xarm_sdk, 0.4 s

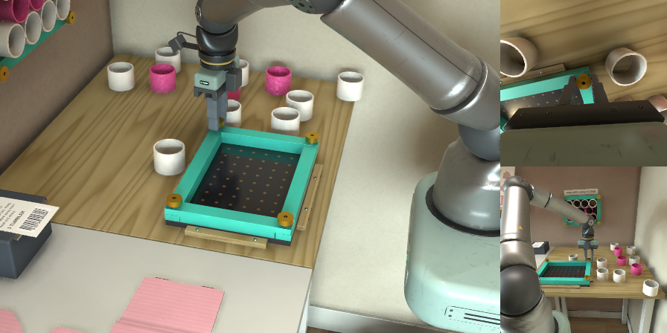R 530 -146 55, 0 0 -100, -15 -99 0, 25. Camera 203 1015 747, 18 -81 -55, -97 -23 3
arm.set_servo_cartesian([530.1, -146.0, 54.5, 179.9, 0.2, -8.5])
arm.set_gripper_position(195)

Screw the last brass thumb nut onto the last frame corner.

arm.set_servo_cartesian([530.1, -146.0, 55.6, 179.9, 0.2, -8.5])
arm.set_gripper_position(311)
